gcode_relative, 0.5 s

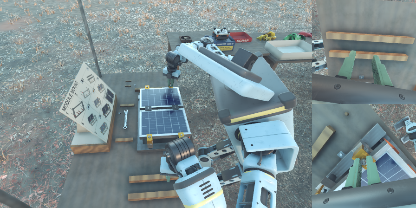R 400 -362 928, 1 0 -100, -92 39 -1, 12. L 364 331 988, 1 0 -100, 100 1 1, 34. Base. Camera 405 607 1643, 8 -72 -69, -99 -10 0

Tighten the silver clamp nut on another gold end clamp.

T1 G91 G1 X-0.5 Y0.0 Z0.4 A0.0 B0.1 C16.0 S27.1
